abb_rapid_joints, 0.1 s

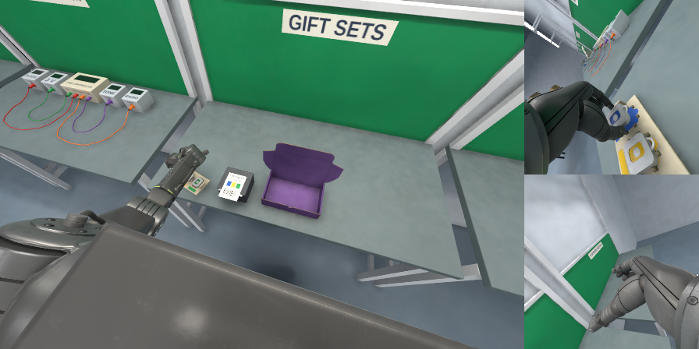R joints 54 122 -37 143 45 -71 162, 395 -467 605, 93 -5 -37, -5 -100 2, 81, tips 13 -10 103, 18 89 104, 3 90 105, -11 90 102, -24 88 86. L joints 18 27 -11 58 -23 -73 81, 471 518 43, -14 25 -96, -28 -94 -21, 21, tips 13 -16 105, 13 -62 105, 5 -38 54, -9 -35 49, -18 -34 44. Torso joints 888. Base. Head 17 57. Camera 119 20 745, 51 16 -84, 29 -96 0
T_ROB_R: MoveAbsJ [54.3,122.3,-36.6,142.8,45.2,-71.0,161.8], vmax, fine, tool0;
T_ROB_R: g_MoveTo 80.6;
T_ROB_R: Set_thumb [12.5,-10.4,103.3];
T_ROB_R: Set_index [17.8,89.0,104.3];
T_ROB_R: Set_middle [3.3,89.6,105.3];
T_ROB_R: Set_ring [-10.6,89.9,102.2];
T_ROB_R: Set_little [-23.7,87.9,85.8];
T_ROB_L: MoveAbsJ [18.1,26.9,-11.0,57.9,-22.6,-72.8,80.7], vmax, fine, tool0;
T_ROB_L: g_MoveTo 20.7;
T_ROB_L: Set_thumb [12.7,-16.4,104.6];
T_ROB_L: Set_index [13.0,-61.8,105.4];
T_ROB_L: Set_middle [5.2,-37.6,54.1];
T_ROB_L: Set_ring [-8.8,-35.3,48.7];
T_ROB_L: Set_little [-18.0,-33.9,44.4];
Set_torso [888.2];
Set_base [0.0,0.0,0.0];
Set_head [17.0,57.4];

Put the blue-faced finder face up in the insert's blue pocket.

T_ROB_L: MoveAbsJ [19.1,26.7,-11.5,55.4,-22.7,-70.9,80.5], vmax, fine, tool0;
T_ROB_L: g_MoveTo 5.5;
T_ROB_L: Set_thumb [13.4,-24.0,103.6];
T_ROB_L: Set_index [13.7,-54.2,104.3];
T_ROB_L: Set_middle [5.2,-37.6,54.0];
T_ROB_L: Set_ring [-8.9,-35.4,48.4];
T_ROB_L: Set_little [-17.6,-33.9,44.5];
Set_base [0.1,0.2,0.0];
Set_head [16.9,57.4];
